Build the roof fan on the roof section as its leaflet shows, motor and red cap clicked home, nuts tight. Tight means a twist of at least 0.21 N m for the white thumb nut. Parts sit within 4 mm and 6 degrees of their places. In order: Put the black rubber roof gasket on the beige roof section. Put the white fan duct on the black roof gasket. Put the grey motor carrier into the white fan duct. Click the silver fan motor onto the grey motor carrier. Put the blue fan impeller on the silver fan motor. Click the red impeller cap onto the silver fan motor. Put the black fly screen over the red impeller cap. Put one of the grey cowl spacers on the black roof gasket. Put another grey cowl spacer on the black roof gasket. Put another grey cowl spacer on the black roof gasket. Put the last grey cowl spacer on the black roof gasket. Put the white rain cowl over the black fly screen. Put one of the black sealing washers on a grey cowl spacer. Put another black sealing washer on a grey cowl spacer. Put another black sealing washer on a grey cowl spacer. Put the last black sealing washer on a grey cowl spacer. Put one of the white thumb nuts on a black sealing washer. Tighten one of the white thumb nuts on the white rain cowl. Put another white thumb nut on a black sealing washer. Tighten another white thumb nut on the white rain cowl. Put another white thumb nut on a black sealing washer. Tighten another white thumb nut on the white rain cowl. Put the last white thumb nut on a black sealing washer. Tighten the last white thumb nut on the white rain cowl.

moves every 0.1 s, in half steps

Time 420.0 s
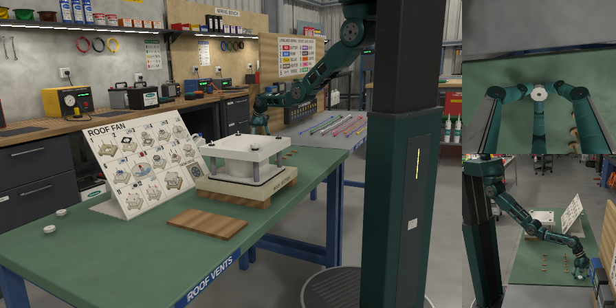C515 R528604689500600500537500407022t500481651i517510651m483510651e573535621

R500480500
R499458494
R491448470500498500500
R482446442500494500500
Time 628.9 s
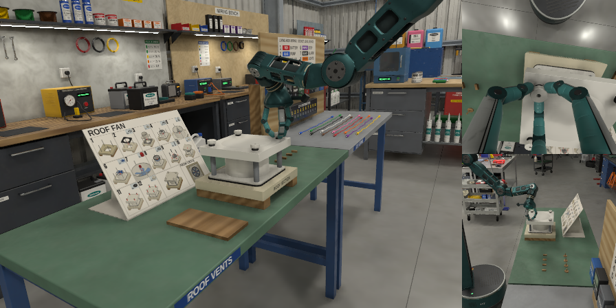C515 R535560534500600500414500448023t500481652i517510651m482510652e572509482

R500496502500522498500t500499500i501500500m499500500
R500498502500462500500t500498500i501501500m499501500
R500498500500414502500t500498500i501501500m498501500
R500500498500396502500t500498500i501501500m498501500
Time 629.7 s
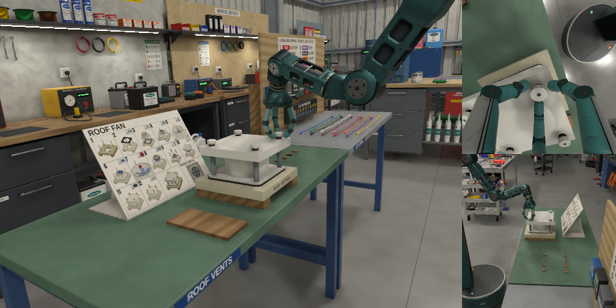C515 R535560534500600500517500401037t500473652i523513652m477513652e584520474

R502500500502400502500t500503500i498499500m502499500
R502498500500436502500t500508500i496498500m507496500
R500500500500480500500t500505500m505497500
R500502500500536500500t500505500i496498500m504498500
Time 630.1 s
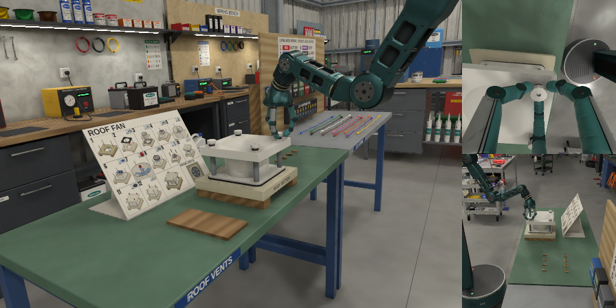C515 R535560534500600500549500413028t500478653i520511652m481511653e589523474

R500502498498584500500t500499500i496498500m499500500
R500502498500606500500i496498500
R500502500500608498500t500511495i488493494m513492494
R498500500500608498500t500523489i477487485m526485484
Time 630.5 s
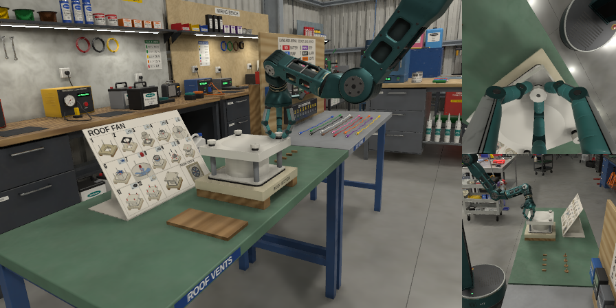C515 R535560533500600500484500401026t500478652i517510652m481511652e582519475

R498498502500608500500t500529483i468481474m535480474
R498498502500608500500t500527484i469482475m534481475
R500496502500602498500t500521489i475486483m526485483
R500496502500568498500t500507498i491495496m509495496
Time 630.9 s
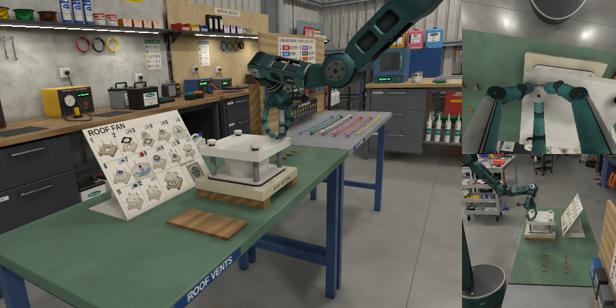C515 R535561533500600501414500448023t500480651i516509651m482510652e572509482

R500496502500520500500t500499500i501500500m499500500
R500496502498462500500t500498500i501501500m499501500
R500498502498416500500t500498500i501501500m498501500
R502498500500396500500t500498500i501500500m498501500
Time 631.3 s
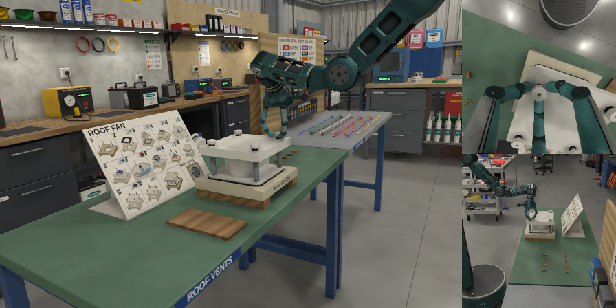C515 R535560534500600500439500421029t500477652i519511652m480511652e574511480

R502500498500392500500t500496500i502501499m497502500
R502500500500392500500
R502502500500392502500i503502500
R500502500500392502500m498501500
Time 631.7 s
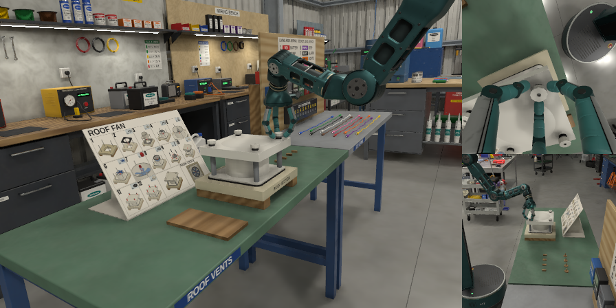C515 R535560534500600500516499401035t500474652i521512652m478513652e584520475

R500500500502400502500i502501501
R502498500502438502500t500499500
R502500500500478500500i501501500
hold
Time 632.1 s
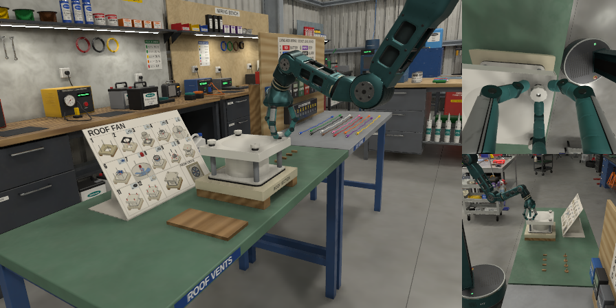C515 R535560534500600500552500415037t500473652i523513652m476514652e589523474

hold
hold
hold
R500500498500496500500t500505500i496498500m504498500
R500502498500500500500t500510500i492495500m509495500
